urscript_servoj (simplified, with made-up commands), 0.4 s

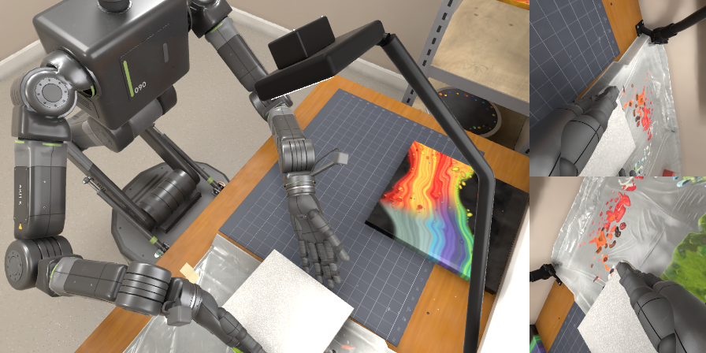R joints 41 44 -13 98 62 -63 108, 630 -270 130, 47 86 -21, 57 -48 -66, 29, tips 56 104 74, 26 141 100, 4 155 100, -18 146 96, -40 124 83. L joints 57 0 -44 79 35 -44 136, 641 -166 140, 29 -95 13, -63 -9 77, 28, tips 56 -104 74, 26 -140 101, 4 -153 102, -17 -144 98, -40 -123 85. Torso joints 187. Camera 730 -444 810, -32 48 -81, 82 57 1
right: servoj([0.7232, 0.7682, -0.2333, 1.7079, 1.0869, -1.1047, 1.8799])
right: rq_move(177)
right: set_thumb([0.056, 0.104, 0.074])
right: set_index([0.026, 0.141, 0.100])
right: set_middle([0.004, 0.155, 0.100])
right: set_ring([-0.018, 0.146, 0.096])
right: set_little([-0.040, 0.124, 0.083])
left: servoj([0.9876, 0.0026, -0.7671, 1.3855, 0.6125, -0.7753, 2.3822])
left: rq_move(180)
left: set_thumb([0.056, -0.104, 0.074])
left: set_index([0.026, -0.140, 0.101])
left: set_middle([0.004, -0.153, 0.102])
left: set_ring([-0.017, -0.144, 0.098])
left: set_little([-0.040, -0.123, 0.085])
set_torso([0.187])

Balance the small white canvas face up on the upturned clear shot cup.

right: servoj([0.7076, 0.7800, -0.2113, 1.6875, 1.1365, -1.0957, 1.8429])
right: set_index([0.027, 0.143, 0.097])
right: set_middle([0.004, 0.156, 0.100])
right: set_ring([-0.017, 0.140, 0.103])
right: set_little([-0.040, 0.121, 0.087])
left: servoj([0.9809, 0.0296, -0.7569, 1.4018, 0.6615, -0.7720, 2.3601])
left: set_index([0.027, -0.143, 0.097])
left: set_middle([0.005, -0.153, 0.102])
left: set_ring([-0.019, -0.139, 0.103])
left: set_little([-0.040, -0.122, 0.087])
